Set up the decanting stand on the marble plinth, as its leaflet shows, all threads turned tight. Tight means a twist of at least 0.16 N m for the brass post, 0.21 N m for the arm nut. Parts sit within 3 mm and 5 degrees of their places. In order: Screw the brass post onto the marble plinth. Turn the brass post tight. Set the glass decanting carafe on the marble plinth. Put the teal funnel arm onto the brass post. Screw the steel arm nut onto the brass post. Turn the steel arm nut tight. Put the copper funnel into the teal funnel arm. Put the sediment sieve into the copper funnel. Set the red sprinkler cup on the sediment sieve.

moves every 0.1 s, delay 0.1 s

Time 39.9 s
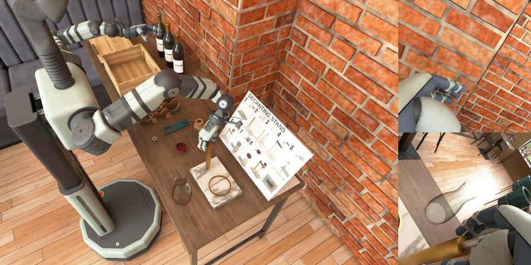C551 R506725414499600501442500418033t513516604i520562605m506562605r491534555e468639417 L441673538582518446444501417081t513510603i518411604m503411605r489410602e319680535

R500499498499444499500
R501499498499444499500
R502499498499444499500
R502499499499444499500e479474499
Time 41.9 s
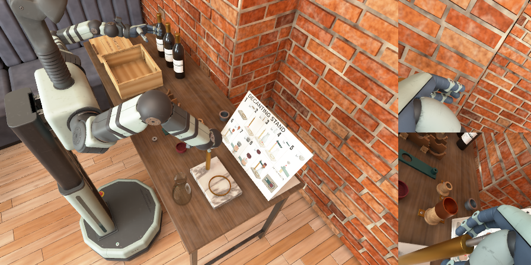C551 R506725415500600501497499600033t513516604i520562605m506562605r491534555e468623371 L441673538582518446445502417081t513510603i518411604m503411605r489410602e319680535

R497499499499443501500
R497499499499444500500
R497500499499444500500
R497500500499444501500
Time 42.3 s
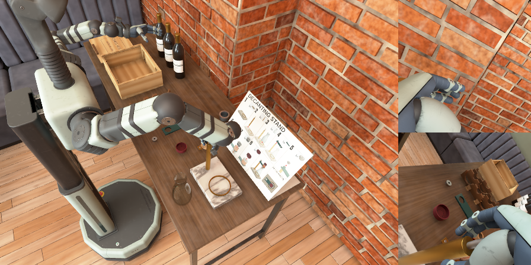C551 R506725415500600501425499566033t513516604i520562605m506562605r491534555e476633380 L441673538582518446445501417081t513510603i518411604m503411605r489410602e319680535

R497499499499443501500
R498499499499444500500
R498500499498444499500
R498500499498444499500e488506554
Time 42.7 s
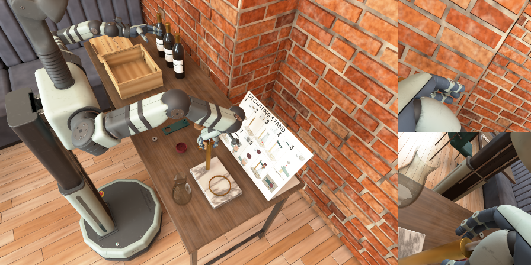C551 R506725414499600501401500489033t513516604i520562605m506562605r491534555e479642394 L441673538582518446445501417081t513510603i518411604m503411605r489410602e319680535

R498500500498445500500
R498499500499456500500e474504557
R498498500500477500500
R499498498500493500500
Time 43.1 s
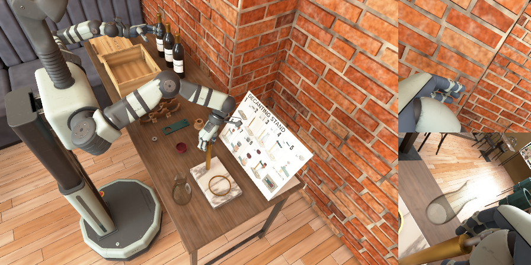C551 R506725415500600500431500428033t513516604i520562605m506562605r491534555e468644421 L441673538582518446445501417081t513510603i518411604m503411605r489410602e319680535

R500500496
hold
Rt500503500i500497500m500497500
Rt500505500i500495500m500495500
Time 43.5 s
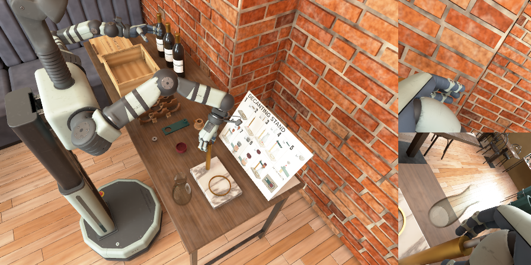C551 R506725414499600501432500427033t513516604i520562605m506562605r491534555e468644421 L441672537582518446444502417081t513510603i518411604m503411605r489410602e319680535

hold
Rt500504500i500495500m500495500
Rt500504500i500495500m500495500
Ri500495500m500495500
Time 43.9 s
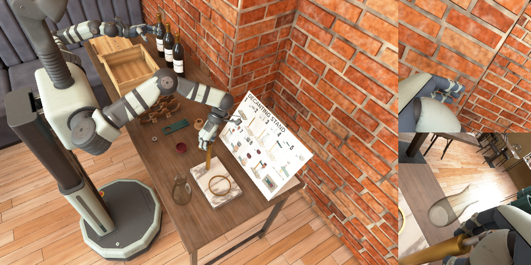C551 R506725414499600500431500427022t513521604i520556605m506556605r491534555e468644421 L441673538582518446445501417081t513510603i518411604m503411605r489410602e319680535

Rt500504500i500495500m500495500
Rt500499500i500499500m500495500
Rm500495500
Rm500497500
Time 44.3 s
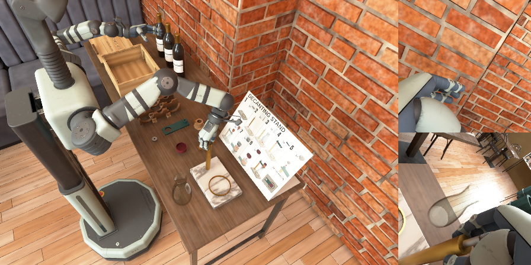C551 R506725414499600500431500427018t513521605i520553606m506550606r491534555e468644421 L441673538582518446444502417081t513510603i518411604m503411605r489410602e319680535

Rt500507499i499496499m500499499
Rt501511498i499494499m499497498r500500498
R500500498500501500500t501509498i499495499
R500500497500502500500t501509498i499494499m500496498r500500497
R500500497500506500500i499494498m500496498
R499500497501512500500t502510498r500500498
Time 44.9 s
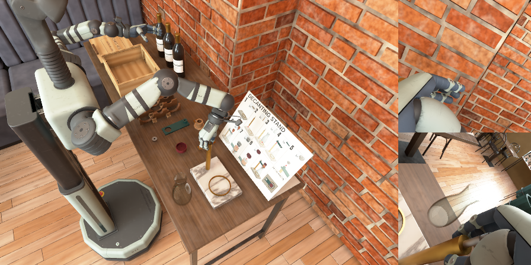C551 R506725414499600500430500428015t512523604i520552606m505550605r491534553e469644420 L441673538582518446444501417081t513510603i518411604m503411605r489410602e319680535

R500500497501524500500t502511497i499494498r500500498
R500500497501540500500m500496498r500500498
R499500497501552500500t503512497m500495498r500500498
R499500497501556500500t504513497i499494498r500501498
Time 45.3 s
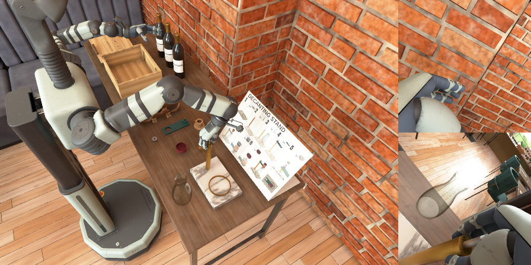C551 R506725414499600500410500455015t511523604i520552605m505550605r491534550e475642406 L441673538582518446444501417081t513510603i518411604m503411605r489410602e319680535

R499501497501557500500r500501498
R499501497501558500500t505513497i499494498
R499501496501557500500r500501499
R500501496501557500500
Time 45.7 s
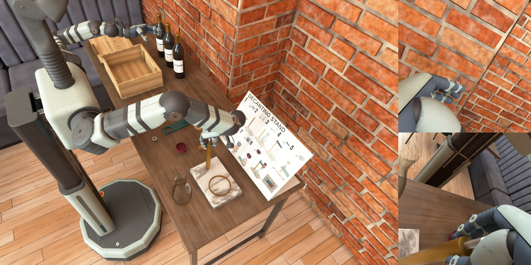C551 R506725415500600500406500534015t510523604i520551605m505550605r491535548e478638387 L441673538582518446444501417081t513510603i518411604m503411605r489410602e319680535

R500501496501558500500
R500501496501557500500t506513497r500501499
R499501496501557500500e482479473
R499501496501557500500e481479477
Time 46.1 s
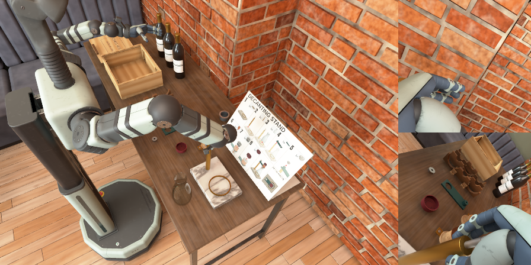C551 R507725416499600501470499595014t511524604i520552605m505550605r491536547e471627370 L441673538582518446444502417081t513510603i518411604m503411605r489410602e319680535

R499501497500557499500e483481487
R499501497500557499500
R499501498500556499500i499492497
R499501498501555500500
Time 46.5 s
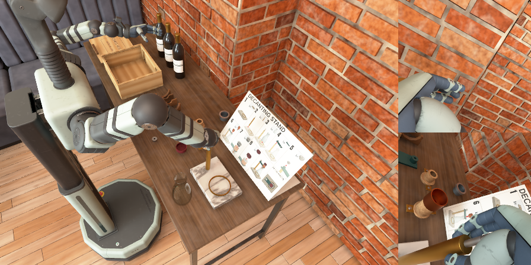C551 R507725415499600501549500587014t512524604i520553605m506550605r491536547e464619368 L441672537582518446444502417081t513510603i518411604m503411605r489410602e319680535

R499500499501553499500e493486537
R499499500501550499500
R499499500501547499500
R499499501501547499500
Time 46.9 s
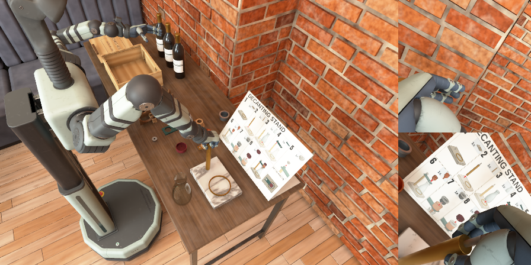C551 R506726415498600501592501538014t512524605i520552605m506550605r491536547e462614380 L441672538582518446444502417081t513510603i518411604m503411605r489410602e319680535

R499498501501548498500
R499498501501550498500
R499499501501554499500
R499499501501556499500
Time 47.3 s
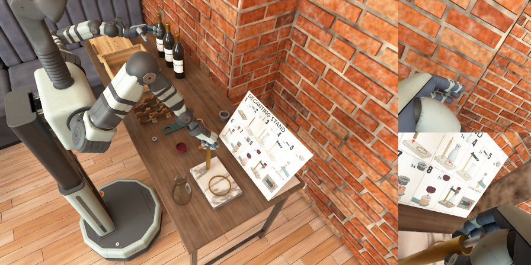C551 R506726414498600501595502470014t512524605i520552605m505550605r491536547e457615403 L441673538582518446444501417081t513510603i518411604m503411605r489410602e319680535

R499499501501556499500
R499499500501556499500
R499499500501556500500
R499499500501557500500
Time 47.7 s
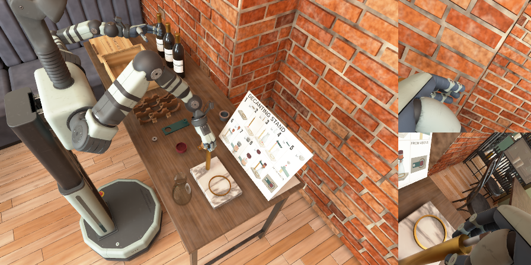C551 R506726414499600501544501410014t512524605i520553605m505550605r491536547e459623414 L441673538582518446445501417081t513510603i518411604m503411605r489410602e319680535

R499499499501557500500
R498500499501557500500
R498500499501557500500
R499500499501556500500
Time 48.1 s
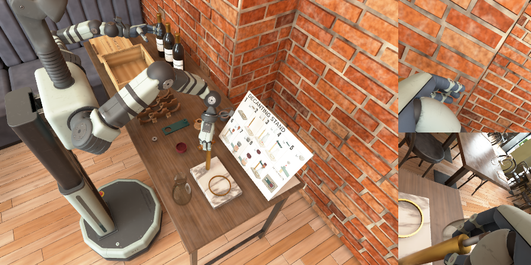C551 R506726414499600500465500406014t513524605i521553605m506549605r491536547e467636417 L441673538582518446445501417081t513510603i518411604m503411605r489410602e319680535

R499500498502556500500e518525487
R498500498501544500500e514512482
R498500497500522501500
Rt504513496i498492498m500497499
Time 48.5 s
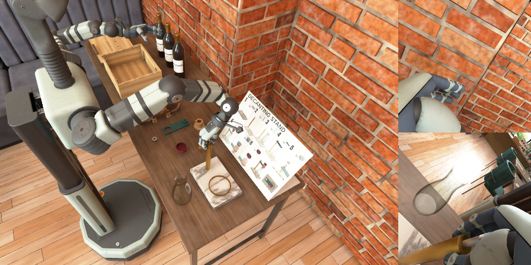C551 R506726415500600501410500457014t513524605i521552605m505549605r491536547e474645412 L441673538582518446445501417081t513510603i518411604m503411605r489410602e319680535

R498500498500500500500
hold
R498500497
Rt501507498i499496499m500499499
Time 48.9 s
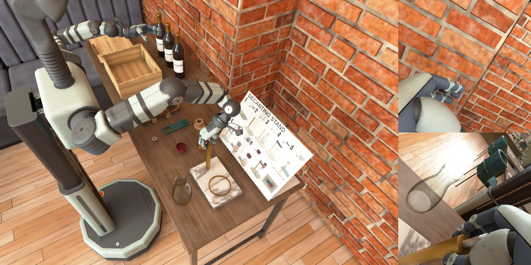C551 R506726415499600500407500462014t514523605i520552605m506548605r491536547e475645411 L441673538582518446445501417081t513510603i518411604m503411605r489410602e319680535

Rt499500500i501500500m500501500
Ri500501500
Rt501500500i500501500m500501500
Rt501500500i500502500m500501500
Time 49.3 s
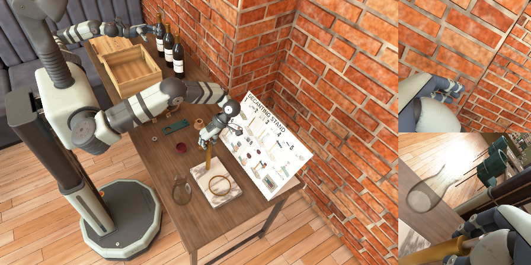C551 R506726414499600501407499462017t513521605i520552605m506549605r491536547e475645411 L441673538582518446444501417081t513510603i518411604m503411605r489410602e319680535

Rt501500500i500502500m500502500
Rt501496499i500505500m500506500
Rt501493499i500508500m500511500r500499504
Rt500493499m500510500r500497505
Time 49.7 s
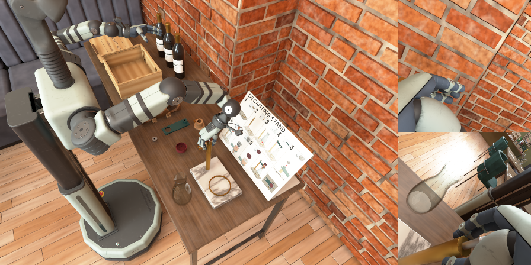C551 R506726414499600500408499462024t513518605i520556605m506553605r491536547e474645411 L441673538582518446444501417081t513510603i518411604m503411605r489410602e319680535

Rt499498500r500498506
Rt499502500r500499505
hold
R499500498500496500500r500500502
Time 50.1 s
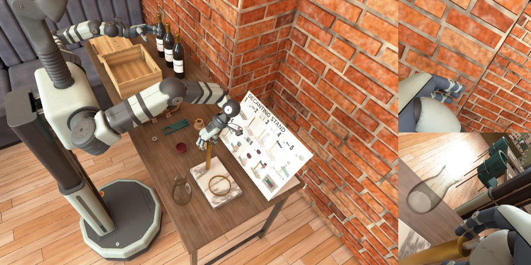C551 R506726414499600500408499461034t513515604i520562605m506561605r491534554e474645411 L441673538582518446444501417081t513510603i518411604m503411605r489410602e319680535

R499500498500488500500
R499499498500475499500
R499499498499459499500
R499499498499448499500
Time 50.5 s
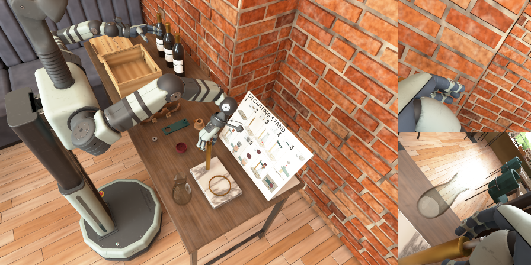C551 R506726414499600501421500439033t513516604i520562605m506562605r491534555e472643413 L441673538582518446444501417081t513510603i518411604m503411605r489410602e319680535

R500498498499444499500
R501498498499444499500
R501499498498444500500
R501499498498444500500
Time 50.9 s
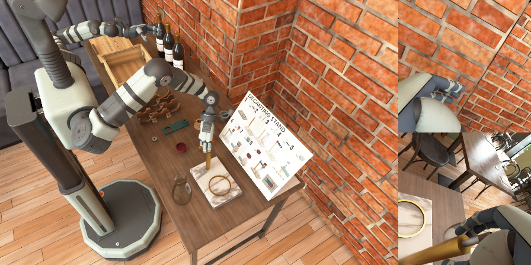C551 R506726414499600501490501401033t513516604i520562605m506562605r491534555e464632418 L441673538582518446444501417081t513510603i518411604m503411605r489410602e319680535

R502499499499444499500
R502499500500444499500
R501499500499444499500
R501499499499444499500
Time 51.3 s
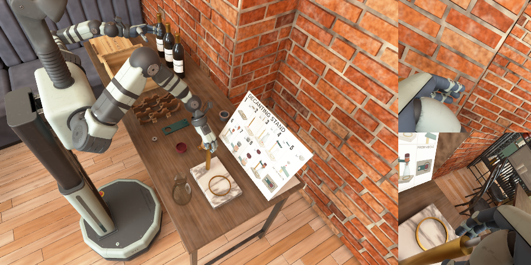C551 R506726415499600500573501432033t513516604i520562605m506562605r491534555e455619414 L441673538582518446444502417081t513510603i518411604m503411605r489410602e319680535

R501500499499444500500
R501500499499447500500e504488466
R502500498499451500500
R501500498499454500500
